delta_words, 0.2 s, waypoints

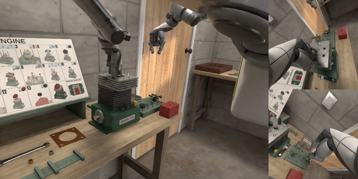R 117 70 930, 0 100 0, -73 0 69, 11, tips 15 31 134, 17 70 135, 7 47 80, -11 44 71. L -76 166 750, 0 100 0, -14 0 -99, 4, tips 16 -36 134, 17 -64 136, 7 -47 80, -11 -43 71. Base. Camera 422, 2 29 96, 100 -6 0

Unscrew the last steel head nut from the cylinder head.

R right 0 close 1t500500500i500500500m500500500r500500500 L right 0 cw 1 close 2t500502500i501505500m500500500r500500500
